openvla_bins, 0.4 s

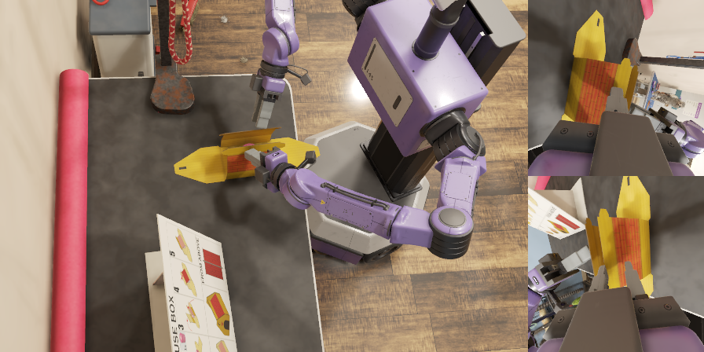R -11 -143 1734, -25 90 36, -26 -42 87, 32. L -31 -53 1698, -58 -40 71, -7 -84 -53, 0. Base. Camera 1654, 10 -41 -91

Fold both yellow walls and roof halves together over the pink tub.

130 135 122 149 127 129 191 127 126 131 151 122 133 0 128 128 128
